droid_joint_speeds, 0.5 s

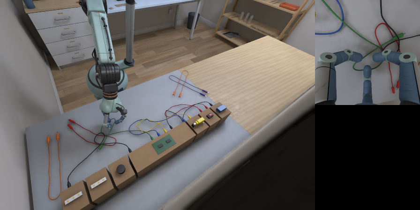R joints 14 1 107 -10 41 98, 483 -149 34, 25 -24 -94, -26 -95 17, 24, tips 0 -20 133, 17 10 132, -18 10 132. Torso joints 25. Base. Camera 885 -189 636, -50 38 -78, 54 84 6

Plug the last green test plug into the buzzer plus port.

[0.02, 0.10, 0.02, -0.01, -0.12, 0.01, 0.83, 0.000, 0.000, 0.000, 0.000, 0.000, 0.000, 0.000, 0.000, 0.000, 0.000, 0.000, 0.000, 0.000]
